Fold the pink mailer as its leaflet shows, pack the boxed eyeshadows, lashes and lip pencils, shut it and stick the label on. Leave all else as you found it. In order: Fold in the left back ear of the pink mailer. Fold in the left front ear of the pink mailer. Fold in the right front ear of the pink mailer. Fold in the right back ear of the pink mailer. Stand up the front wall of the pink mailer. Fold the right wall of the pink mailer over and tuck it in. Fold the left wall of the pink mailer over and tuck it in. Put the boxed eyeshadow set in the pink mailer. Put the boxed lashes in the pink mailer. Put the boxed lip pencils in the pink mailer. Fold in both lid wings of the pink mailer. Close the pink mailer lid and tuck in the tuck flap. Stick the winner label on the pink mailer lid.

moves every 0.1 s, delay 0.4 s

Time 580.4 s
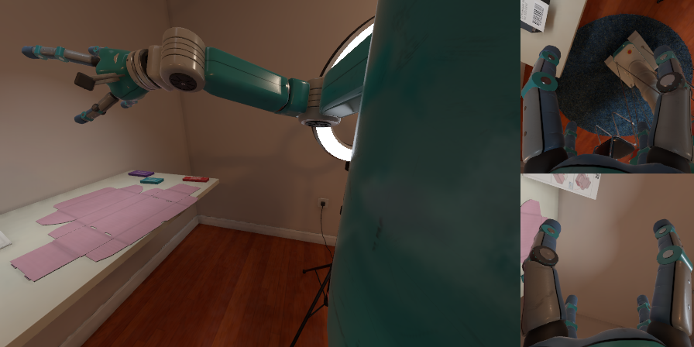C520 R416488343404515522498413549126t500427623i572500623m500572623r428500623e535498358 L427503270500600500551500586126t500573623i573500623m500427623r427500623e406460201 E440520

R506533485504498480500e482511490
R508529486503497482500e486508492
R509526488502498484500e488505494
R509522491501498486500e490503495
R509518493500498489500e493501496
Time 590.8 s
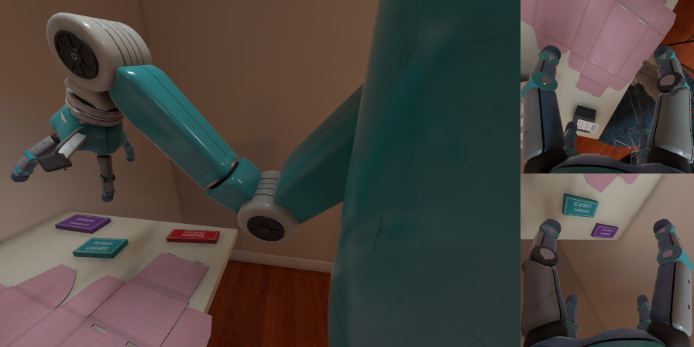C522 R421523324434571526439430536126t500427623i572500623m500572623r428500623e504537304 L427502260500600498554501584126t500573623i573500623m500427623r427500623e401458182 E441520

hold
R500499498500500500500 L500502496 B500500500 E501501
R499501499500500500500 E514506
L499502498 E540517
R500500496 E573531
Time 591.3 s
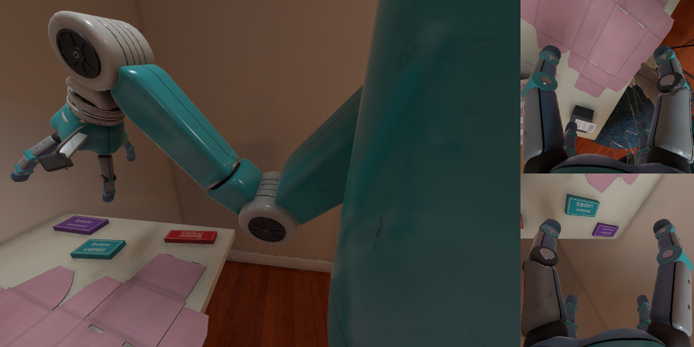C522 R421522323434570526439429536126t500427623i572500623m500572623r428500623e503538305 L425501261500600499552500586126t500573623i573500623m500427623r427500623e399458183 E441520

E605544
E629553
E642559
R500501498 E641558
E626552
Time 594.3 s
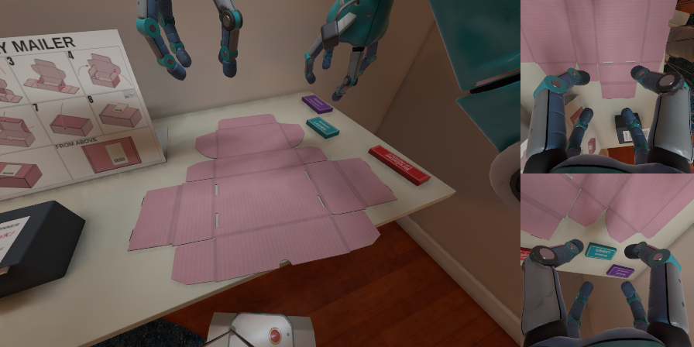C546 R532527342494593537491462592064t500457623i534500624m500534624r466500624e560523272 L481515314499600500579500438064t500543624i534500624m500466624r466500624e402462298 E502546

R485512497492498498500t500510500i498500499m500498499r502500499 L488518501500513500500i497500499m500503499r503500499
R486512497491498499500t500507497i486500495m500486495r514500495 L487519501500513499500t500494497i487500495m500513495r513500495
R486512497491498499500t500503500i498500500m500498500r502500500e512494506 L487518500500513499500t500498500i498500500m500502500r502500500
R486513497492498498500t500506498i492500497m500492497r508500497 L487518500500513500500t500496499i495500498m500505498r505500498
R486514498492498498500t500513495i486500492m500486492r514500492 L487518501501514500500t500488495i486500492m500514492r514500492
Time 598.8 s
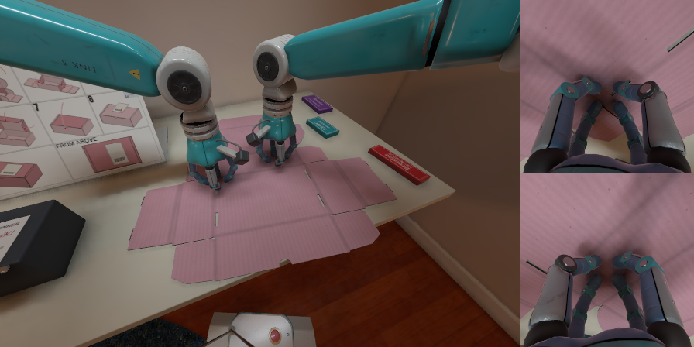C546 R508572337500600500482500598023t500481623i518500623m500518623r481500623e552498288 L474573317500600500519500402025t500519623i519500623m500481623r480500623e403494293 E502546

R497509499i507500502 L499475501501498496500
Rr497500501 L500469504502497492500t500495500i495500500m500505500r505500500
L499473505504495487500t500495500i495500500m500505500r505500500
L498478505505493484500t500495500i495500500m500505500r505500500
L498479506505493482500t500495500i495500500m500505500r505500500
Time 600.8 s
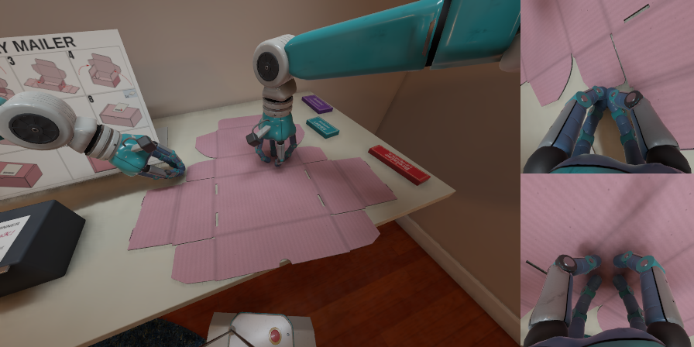C546 R508572337500600500482500598025t500481623i519500623m500519623r481500623e552498288 L450572323554579530548500413000t500506624i507500625m500493624r493500624e364497266 E502546

L498503501i492500496r507500496
Rt500498500m500508503
hold
hold
R498509499r498500502 L496505501
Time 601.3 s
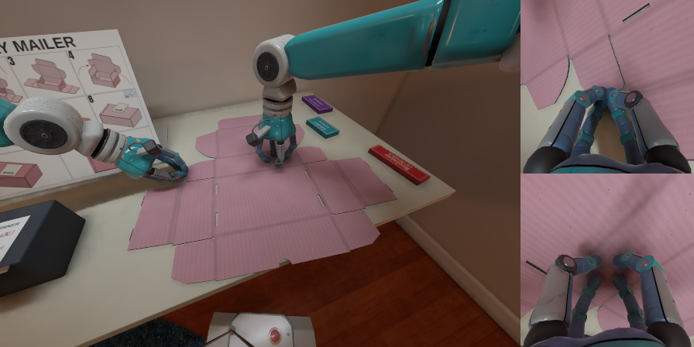C546 R508572337500600500482500598025t500481623i519500623m500519623r481500623e552499288 L451573324554579530548501413000t500506624i507500624m500493624r493500624e365498267 E502546

Lt500495497
Rt500500501 Li493500496
Rt500501500 Lr506500497
Lt500495497m500506496
Ri507500503
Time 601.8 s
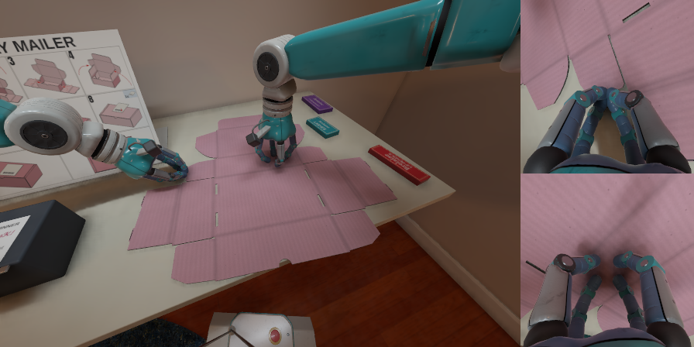C546 R507572337500600501482499598026t500480623i519500623m500519623r481500623e552499288 L451573324554579530548501413000t500506624i507500624m500493624r493500624e365498267 E502546

R496510499t500501500r497500501 L501504503t500496497r505500497
R494511498 L507505505
R494511498 L508504505m500506497
R494511498 Lt500491494i484500490m500515491r514500491
Ri509500503r500500501 Lt500491495i486500491m500514492r513500492
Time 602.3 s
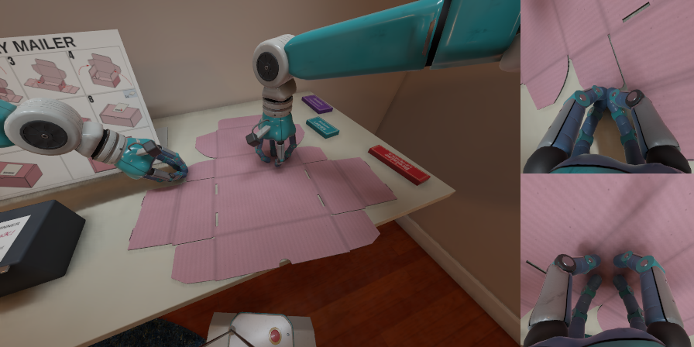C546 R508572337500600501482499598026t500480623i519500623m500519623r481500624e552498288 L451573324554579530548501413000t500507624i507500624m500493623r493500624e365498267 E502546

Lt500493497i489500494m500510495r510500495
Rr501500500
Rm500506502 L504503503t500493497r511500495
Ri510500503r502500500 L504501503i488500494
L505496503m500510495r512500495
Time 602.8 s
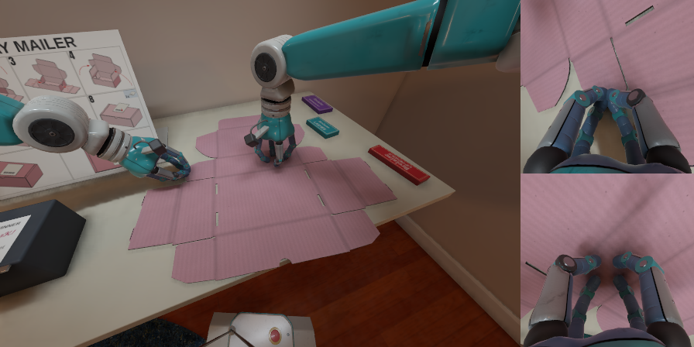C546 R507572337501600501482499598025t500481623i518500623m500520623r478500624e551499288 L452573325553579530549501413000t500506622i507500623m500494623r493500623e366499268 E502546

R496511498499499501500r503500500 L506491503
L506491503t500492497
Ri510500503r503500500 Li487500494m500510495r515500493
Rr504500500
Ri511500503
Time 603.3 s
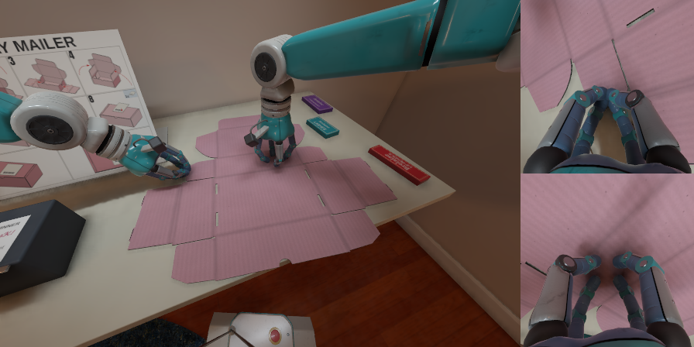C546 R507572337501600501482499598025t500481623i518500623m500520623r479500623e551498288 L452572325552580530549501413000t500506623i507500624m500494623r490500625e366499268 E502546

Li487500493
R495512498r505500500 L506496503500502498500i488500494m500509495r515500493
R493512497m500505502r505500499 L509488503500504498500t500495497i491500495m500506496r512500494
R492512497 L514482504500504498500
Rr506500499 L519481506500504497500i492500495
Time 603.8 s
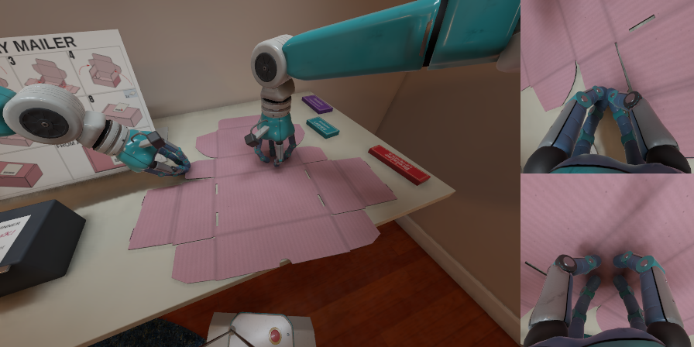C546 R507572337501600501482499598026t500481623i519500623m500520623r479500624e551499288 L453570325552580530549501413000t500505624i507500625m500494624r490500626e366498268 E502546

L525483507500504497500t500496497m500506497
Rt500499500m500505503r501500500 L529487507500504498500
Rr498500501 L529494508500504498500r508500497
Ri510500504r497500501 L527500507500504499500t500494497i490500495m500508496r509500497
R498512498 L526507507500504500500t500488493i482500489m500516490r516500491
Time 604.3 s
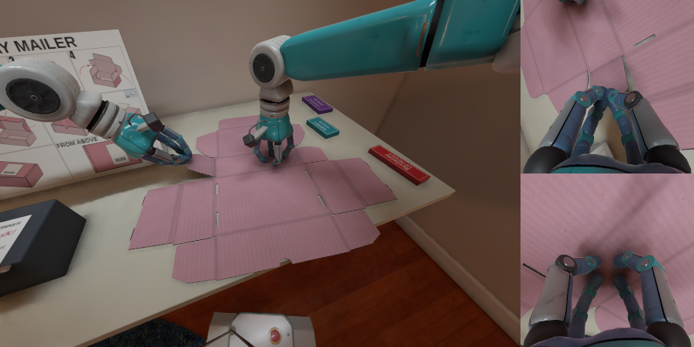C546 R506572337501600502482499598025t500482623i519500623m500520623r483500623e550499288 L457561326554580527544500410000t500505624i508500625m500494623r492500624e366494271 E502546

R502512498t500499501m500505503r496500501 L524512507500503500500t500487493i481500488m500518489r517500490
R503512499 L520518506499504500500t500486492i480500487m500519488r518500489
R503512499r495500501 L517522505499505500500t500485491i479500486m500520487r519500488
Rm500505503 L510527504500509501500t500484490i477500485m500521486r521500486
Rt500498501r496500501 L502530502500514502500t500483490i476500484m500522485r522500485
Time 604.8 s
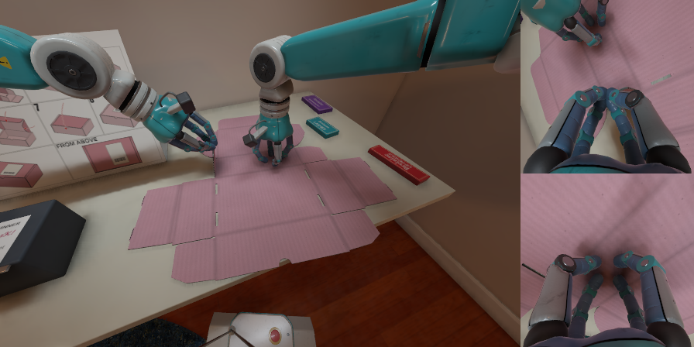C546 R506572337499600502481498598025t500481623i519500623m500520623r484500623e550499288 L473556328557579523537500407000t500506624i507500624m500493623r495500623e374495278 E502546

Rr496500501 L495529501499512502500t500482489i475500483m500523484r523500484
Rm500505502 L492528500i474500482m500524483r524500483
L499519501500502500500t500481487i473500480m500525482r526500481
L505515501
Ri508500503r498500500 L503500501t500480486i471500478m500527480r527500479
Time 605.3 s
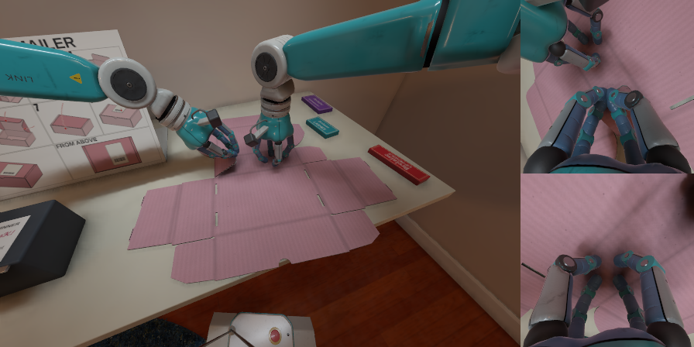C546 R506572337498600502481498598025t500481623i520500623m500519623r481500623e551499288 L482563330561577516524501403000t500506624i506500624m500494623r494500623e384500283 E502546

L500484500t500479486i470500477m500528479r528500479
Rr499500501 L496470501500499500500t500479485i469500475m500529477r529500477
Ri507500503 L489465500500498500500t500478484i468500474m500530476r530500476
L483467499499496500500t500477483i468500473m500530475r531500474e502475512
Rr500500501 L480469498499495499500i467500471m500531473r532500472e500476510
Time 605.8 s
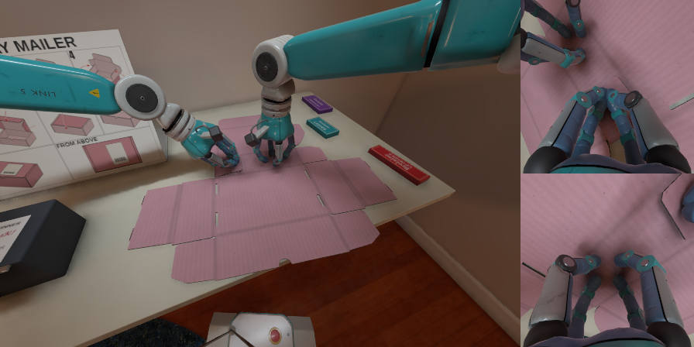C546 R506572337499600501481499598025t500481623i521500623m500519623r479500623e552499288 L482570330560579512519500402000t500505623i506500624m500494623r494500623e388504283 E502546

Ri506500503 L485479498500496499500t500476481i466500470m500532472r533500471
Rr501500501 L492493500t500475481i465500469m500533471r534500470
Rr501500500 Lt500474480i464500467m500534470r535500469
Li464500466m500534469r535500468
Rt500499500i505500502r501500500 Lt500473478i463500464m500535467r536500466
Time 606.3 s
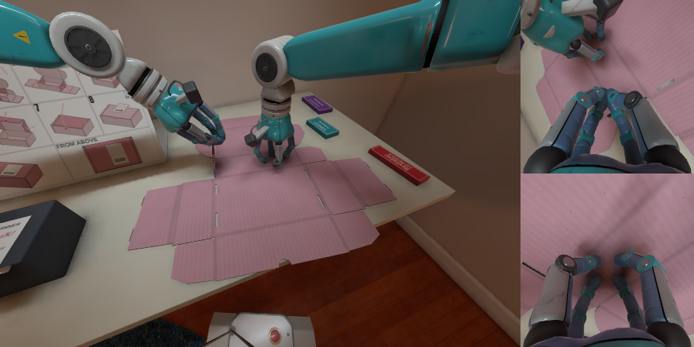C546 R506572337499600501481499598025t500481623i521500624m500519623r479500623e551499288 L475552329559579516525500403000t500505623i506500624m500495623r494500623e378492283 E502546

Rm500504501 Lt500478483i468500472m500530474r531500473
R502512498i504500502 L498502500t500484489i476500482m500522483r523500483
R501501499r502500500 L500502491498498504500t500490493i485500490m500513491r514500491
R500485499500500500500i503500502 L502501477496495510500t500497497i494500496m500504497r505500497
R500480486t500501500m500501500r501500500 L501499469496494512500i494500496r505500497
R504488467i497500499m500497499e554499501 L498500466497494510500r505500497
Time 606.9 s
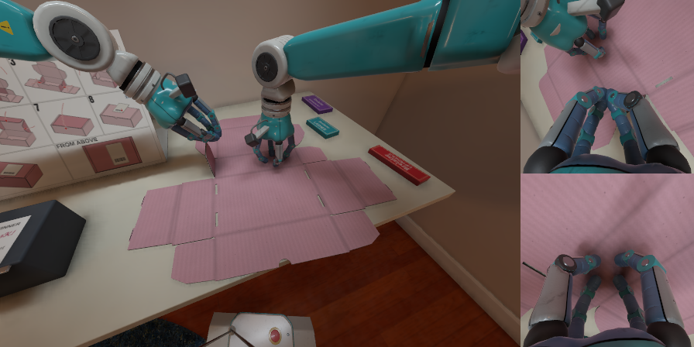C546 R506572337499600501481499598026t500480623i521500624m500520623r480500623e551499288 L475551329559579516526501403000t500505623i506500624m500495623r494500623e376490282 E502546

R506498456i495500498r499500500e556504496 L493503463498494505500i494500497m500505497
R506501455e553506493 L487505461500494500500t500496498
R506501454 L481507460502494496500
R506500453 L478507459503495493500
R506501453 L478510459503495492500r505500497
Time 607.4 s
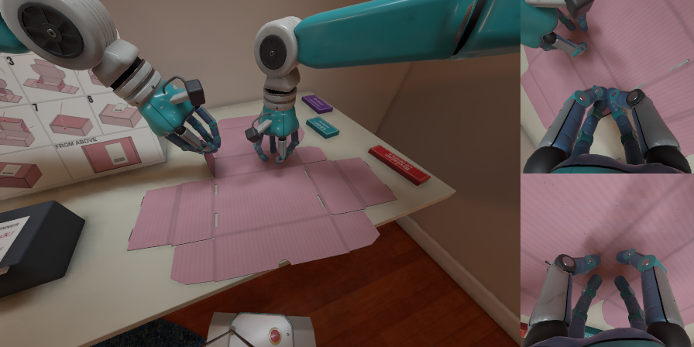C546 R508566330499600502481498598028t500480623i524500625m500522624r481500623e561497289 L475550316545588516533500406000t500507623i507500624m500493623r493500624e377487283 E502546

R506501454499501499500 L478514461503495493500
R506501454 L479521464502496494500
R506501455e538503487 L481528467502497496500
R504506468 L483534468501498497500e507538479
R500513485 L483536469501498497500e508542470
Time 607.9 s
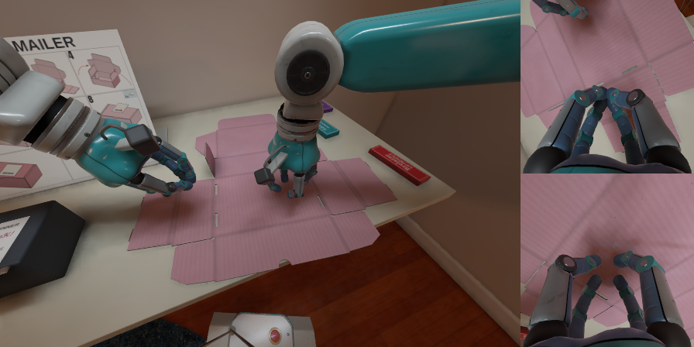C546 R512566305499600501481498598025t500481623i520500623m500520623r480500623e575501286 L467553295549584524543501410001t500507623i507500624m500493623r493500624e364492268 E502546

R498518497 L489534479e514542478
R498520500 L499529492e523541494
R499516500 L504520500e525536505
R498508500 L503510501e522528509
L499506501t500496497
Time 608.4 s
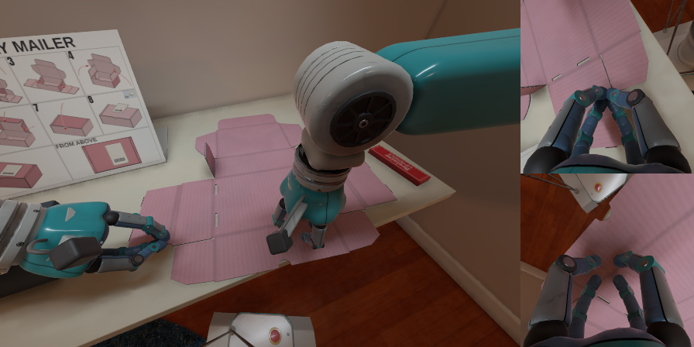C546 R516569286500600501482499598025t500481623i520500623m500520623r480500623e580505282 L458566277554579529548500412000t500507623i507500624m500493623r492500623e355503245 E502546

Lr504500498
Lt500497497
Lm500505497r503500499
hold
R497508499m500499500r501500500 L503505502
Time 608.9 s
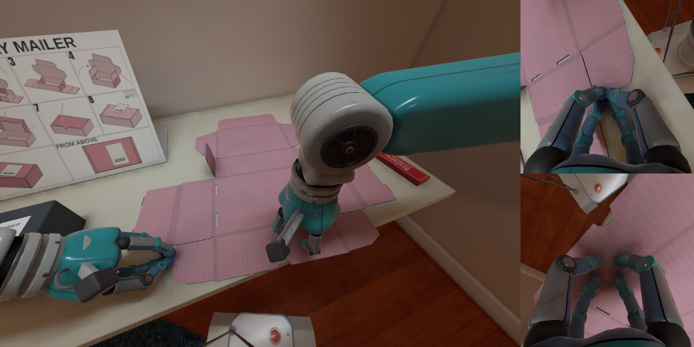C546 R516573287500600501481499598025t500481623i519500623m500520623r480500623e579507281 L459573275554579530548500412001t500507623i507500624m500493623r493500623e357511238 E502546

R494510498 L508504503e525527515
R493511498499500500500 L507504503
Rt500499501i502500501 Lt500493497i489500493m500510494r509500495
Rt500498501 Lt500493498i489500495m500509496r509500496
Ri504500501m500501501r504500501 L503505502i489500495m500509496
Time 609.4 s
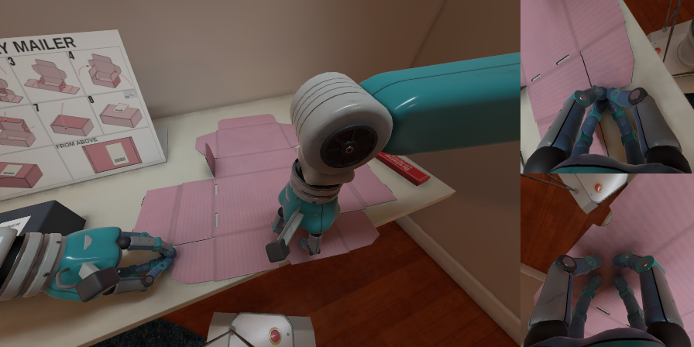C546 R516573287500600501481499598025t500481623i519500623m500519623r480500623e579508281 L460573275554579529548500412001t500507622i507500624m500493623r494500622e358511239 E502546

Li489500495m500509496r510500496
Rt500497501r505500500 L504504502t500493497m500510495
Ri504500501m500502501r506500500 L505502502r511500495
R496511498i504500502 L506497503
Rt500497502r507500500 L506492503t500492496i488500493m500510495
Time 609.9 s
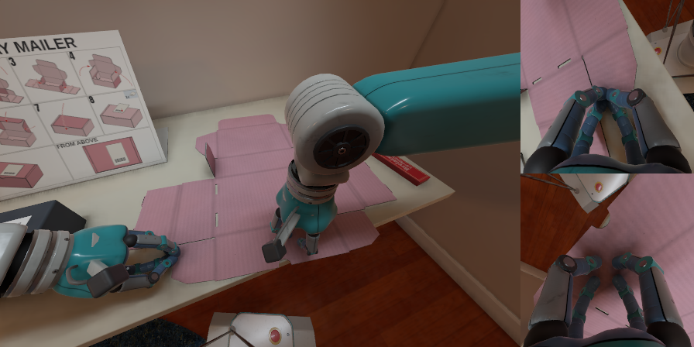C546 R515573287501600501481500598023t500482623i517500622m500518623r478500623e578508282 L461573276553579529548500412000t500506622i507500624m500493623r492500623e359513239 E502546

Ri504500502m500503501 L506492502r514500493
hold
Rt500496502i505500502m500503501r508500500 Lt500492497i487500493m500510495r517500492
hold
Rr509500499
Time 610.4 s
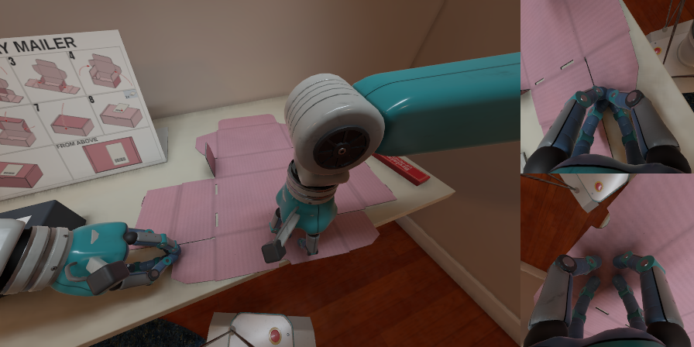C546 R515573287502600501482499598023t500482623i518500622m500518623r478500623e578508282 L461571276552580529548500412000t500505623i507500625m500494623r489500625e359513239 E502546

Rm500502501 Lt500493497i488500494m500509496r516500493
R499500499500500500500t500495501r510500499 L498501500500500500500t500496497i491500495m500506497r513500494
hold
Rt500498500i502500501m500499500r502500499 Li491500495
Rt500502499i498500499r496500500
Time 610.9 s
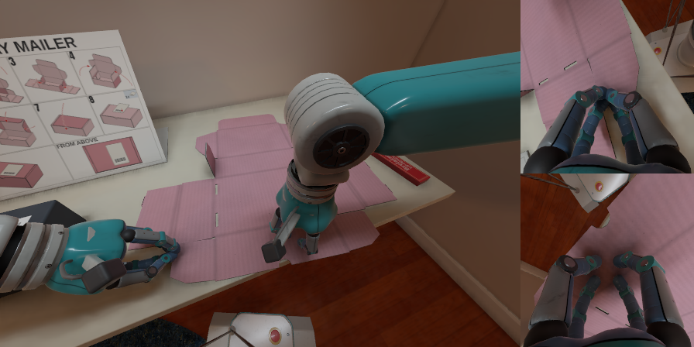C546 R515573287502600501482500598024t500482623i519500623m500520623r478500624e578508282 L462570276552580529548501412000t500505624i507500625m500494623r488500626e359513240 E502546

Rt500503499i498500499r494500500
Rt500503499i497500499 Li492500495
R498505500 L500503501500500499500
R496511499499500501500 L503503502501500498500t500496497r509500495
R497511499 L503503502501500498500i492500496
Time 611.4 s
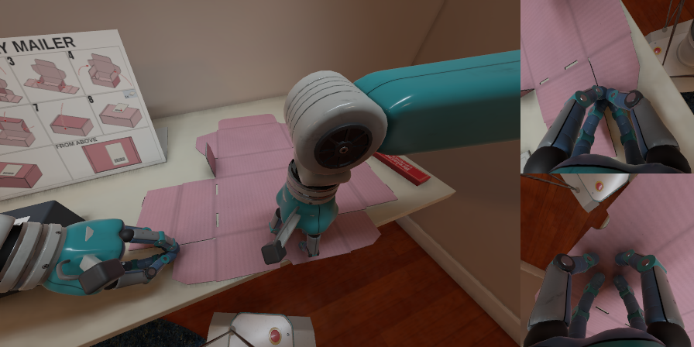C546 R515573286502600501482499598029t500478624i522500624m500520624r486500623e578507282 L462570276552580529548501412000t500505623i508500625m500494624r492500625e359512239 E502546

R498511499499499501500m500501500 L500503501
Ri501500501 L498503501500499499500t500496498m500505497
Ri502500501m500501501
Ri499500500m500499500r501500500
Rt500504499i494500498m500494498r506500498 L495502501t500499498i495500497m500503497r506500496
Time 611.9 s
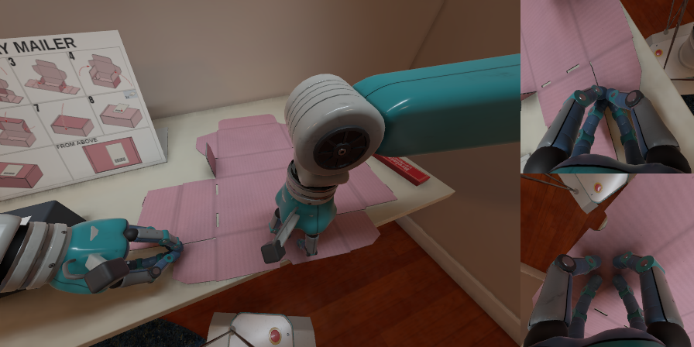C546 R515573287501600501482499598024t500481623i518500622m500519623r481500623e578508281 L463570276553579530548501412000t500506623i508500624m500494624r492500625e359513240 E502546

Rt500507497i489500495m500489495r511500495 L491501500t500506500i504500499m500495499r498500498
R498510499r510500496 L488500499t500513500i511500499m500488500r491500499
Ri494500498m500494498 L488500498t500513500i512500499m500487500r490500499
Rt500493504i509500504m500509504r492500504 L488500499t500509500m500490501
Rt500491506 L488500499t500503500i505500500e511512510
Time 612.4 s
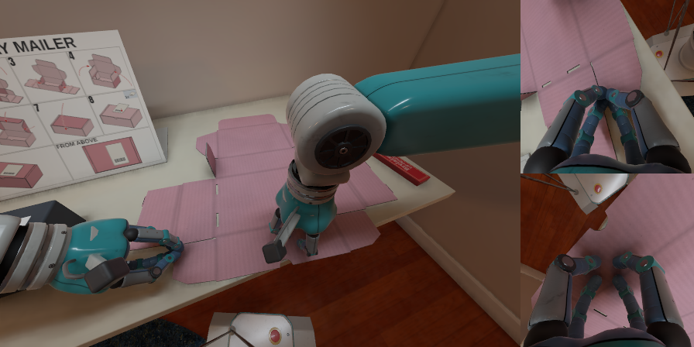C546 R515573286500600500481500598024t500481622i518500622m500518622r481500622e578508281 L463570276554579530548500413000t500506623i508500624m500494623r492500625e359513239 E502546

Rt500490506i511500504m500510504 L491501499m500499500r498500500e513515510
Rt500490506i510500504m500509504r491500504 Li500500501e516518513
Rt500490505i509500504m500509504r491500504 Li499500500
Rt500489505i508500504 Lt500499500
Ri508500503m500509503r491500503 Li498500499r501500500
